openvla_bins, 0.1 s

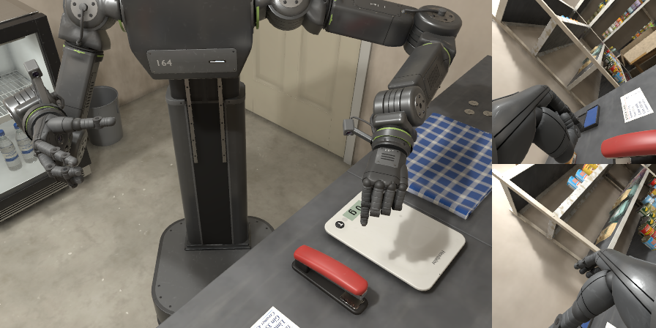R -212 -30 621, 96 6 -29, -26 63 -73, 81, tips 13 -10 103, 18 89 104, 3 90 105, -11 90 102, -24 88 86. L 188 88 707, -15 97 21, 33 -15 93, 0, tips 18 -37 68, 15 -37 104, 6 -37 62, -8 -34 56, -18 -32 50. Camera 673, -2 -77 -63

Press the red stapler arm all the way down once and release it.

128 128 128 128 128 128 255 128 128 128 128 128 128 128 128 128 128 128 128 128 128 128 130 122 129 128 128 128 0 128 128 128 128 127 128 128 128 128 128 128 128 128 128 128
